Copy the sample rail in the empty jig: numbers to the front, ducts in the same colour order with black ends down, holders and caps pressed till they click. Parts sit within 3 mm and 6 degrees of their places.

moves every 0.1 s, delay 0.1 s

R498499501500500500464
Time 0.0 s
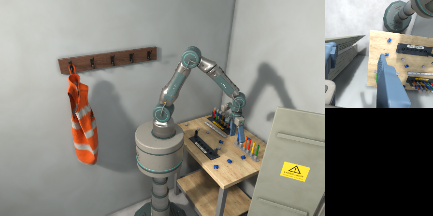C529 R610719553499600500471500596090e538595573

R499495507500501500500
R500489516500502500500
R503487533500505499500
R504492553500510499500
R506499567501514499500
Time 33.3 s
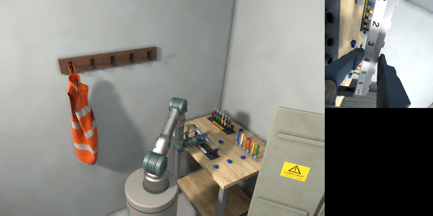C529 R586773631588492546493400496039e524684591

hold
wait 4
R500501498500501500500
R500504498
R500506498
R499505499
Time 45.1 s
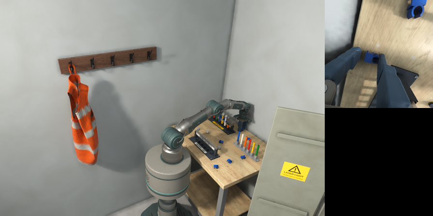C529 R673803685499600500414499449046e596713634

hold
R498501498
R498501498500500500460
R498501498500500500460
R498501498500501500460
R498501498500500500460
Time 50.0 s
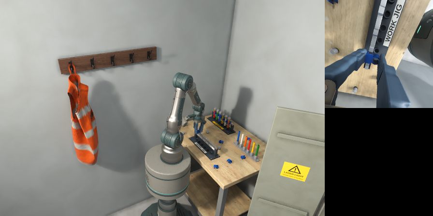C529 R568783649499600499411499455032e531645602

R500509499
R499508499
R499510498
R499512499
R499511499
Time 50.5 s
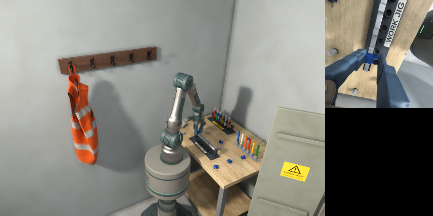C529 R568785649501600500411501455032e533646604

R499506499
R499501498
R499496498
R499493498
R499493499
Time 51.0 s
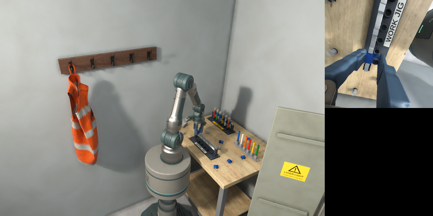C529 R568785649499600499411499455032e533646604

R499495499
hold
hold
hold
R500507498
R500513498
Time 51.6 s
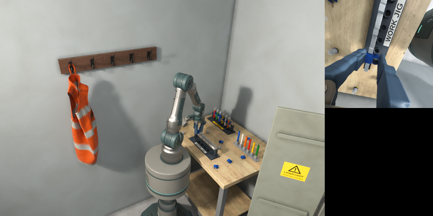C529 R568784649499600499411499455032e532645603

R500507499
R499499499500500500510
R499498498
hold
hold
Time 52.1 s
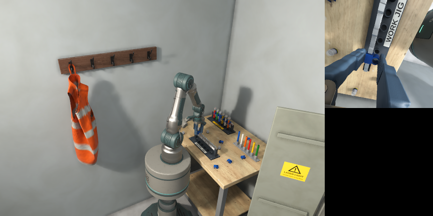C529 R568785649500600500411499455041e533646604

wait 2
R498499499
R497497498
R497487498
R502476498500500500504
R518467497500502500500
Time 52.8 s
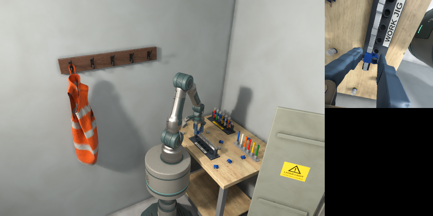C529 R568784649500600499411499455042e531645602

R536466496500506500500
R545477496500519501500
R544490496500532501500
R539500496500540500500
R536502496500541500500
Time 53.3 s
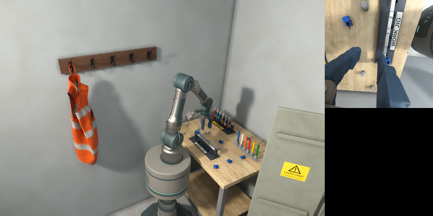C529 R584772648498600500402498478046e533645599

R534504496500541500500
R536506496501540500500
R540513496501536500500
R544521495500530500500
R541533496500518500500
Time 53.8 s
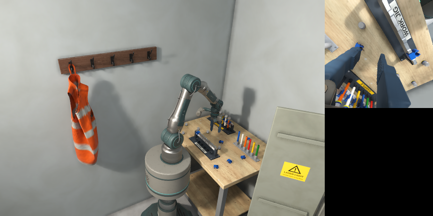C529 R603775647497600502411497546046e546649604

R533541497
R518539497
R507530498
R500516499
R499506500
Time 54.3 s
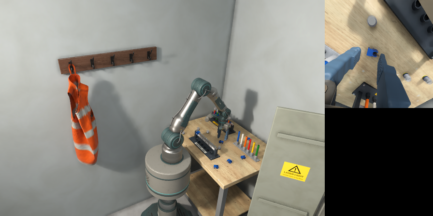C529 R617793646497600502420496560046e563659611

hold
R499499499
hold
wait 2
R500505500
R500511500
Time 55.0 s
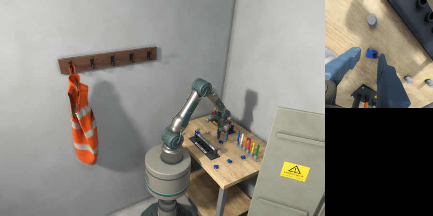C529 R617795646497600502420497560046e564659611

R500516499
R499516499500501500500
R499513499
R499509499
R500504499
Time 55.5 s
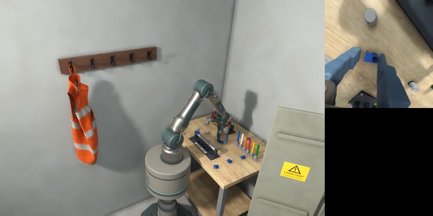C529 R617802646497600502420497560046e568663614

hold
hold
R499499500500500500460
R499499500500500500460
R499499499500500500460
R499499499501500500463
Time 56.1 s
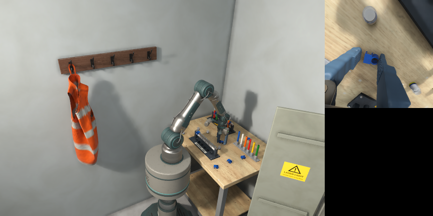C529 R617803646497600502420497560037e569664614

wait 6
R499500500
hold
hold
R498489500500498500500
R494476499500494500500
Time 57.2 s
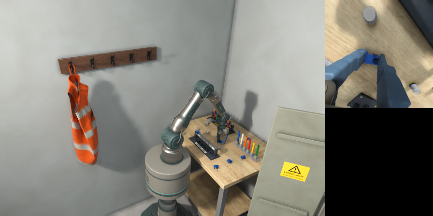C529 R617803646497600502420496560032e569664614

R481461497500483500500
R466455495500471500500
R455458494499463499500
R450466494499460500500
R448473493499459501500
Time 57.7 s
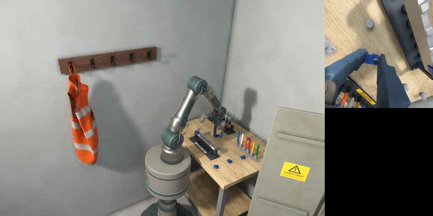C529 R606786645498600501404498528032e553653607

R446476493499459501500
R443480493499462501500
R444486493499467501500
R459498495500479502500
R476509497500491502500
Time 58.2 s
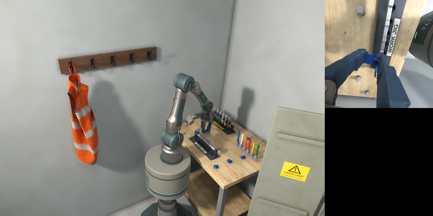C529 R579776641498600498407498462032e531644596

R491511499
R496506499
hold
hold
hold
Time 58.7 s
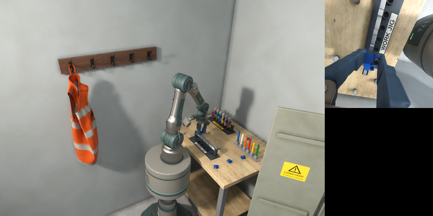C529 R573779640496600498411496455032e530644597

hold
hold
R500501499
R500503498501500499500
R500506498
R499509498
